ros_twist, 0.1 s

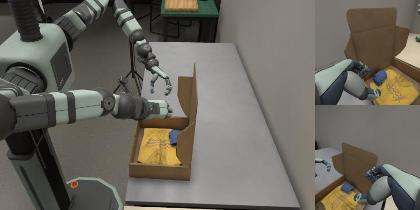R 463 -133 1150, -11 63 -76, 99 17 -1, 50, tips 13 8 104, 18 70 106, 4 71 105, -11 71 103. L 462 168 1005, -12 -63 -77, -99 17 1, 50, tips 12 -8 104, 18 -70 105, 4 -71 106, -11 -71 102. Base. Camera 505 -791 1702, -4 78 -63, 100 5 0

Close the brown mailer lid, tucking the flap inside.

right_twist: {linear: {x: 0.036, y: 0.029, z: 0.073}, angular: {x: -0.27, y: 0.03, z: -0.08}}
right_gripper: {position: 0.045}
right_thumb: {thumb_x: 0.000, thumb_y: 0.000, thumb_z: 0.000}
right_index: {index_x: 0.000, index_y: 0.000, index_z: 0.000}
right_middle: {middle_x: 0.000, middle_y: 0.000, middle_z: 0.000}
right_ring: {ring_x: 0.000, ring_y: 0.000, ring_z: 0.000}
left_twist: {linear: {x: -0.051, y: -0.027, z: -0.044}, angular: {x: 0.28, y: 0.06, z: 0.04}}
left_gripper: {position: 0.044}
left_thumb: {thumb_x: 0.000, thumb_y: 0.000, thumb_z: 0.000}
left_index: {index_x: 0.000, index_y: 0.000, index_z: 0.000}
left_middle: {middle_x: 0.000, middle_y: 0.000, middle_z: 0.000}
left_ring: {ring_x: 0.000, ring_y: 0.000, ring_z: 0.000}
cmd_vel: {linear: {x: 0.000, y: 0.000}, angular: {z: 0.00}}
